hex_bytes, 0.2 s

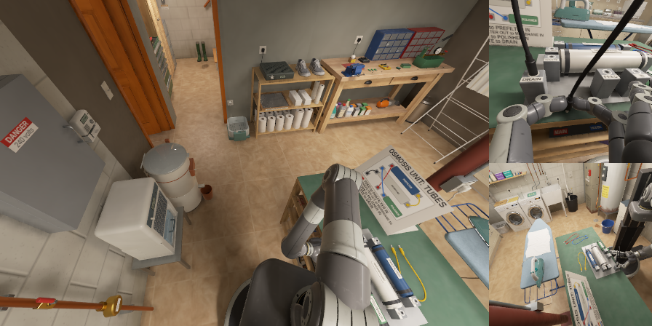R 468 969 232, 93 37 0, 1 -4 -100, 6, tips 0 -18 157, 30 109 169, 0 12 159, -30 112 167. Base. Camera 999, 0 76 65, 100 0 0

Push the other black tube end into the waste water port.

83D8087D9800800800FFF8008008008007D581E8008008008007DC81A800800800
